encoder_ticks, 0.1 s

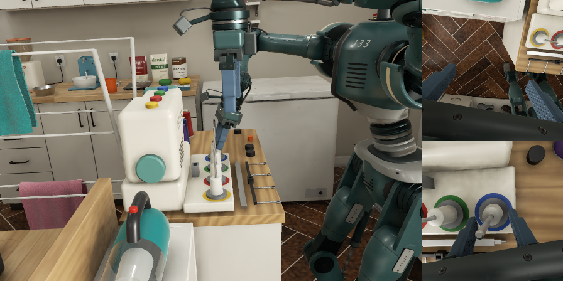R joints 100 38 -113 113 -110 66 79, 475 -135 81, 34 1 -94, 4 -100 0, 49. L joints 133 43 -121 78 -61 97 -167, 502 306 328, 0 0 -100, -26 -96 0, 110. Torso joints 440. Base. Camera 619 960 480, -10 -94 -33, -99 13 -5
3187,2480,760,3334,798,2798,2942,49,3560,2539,669,2931,1353,3155,144,110,440,0,0,2048

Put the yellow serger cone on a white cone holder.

3222,2528,773,3390,817,2825,2941,49,3560,2538,669,2932,1353,3155,145,110,440,0,0,2048
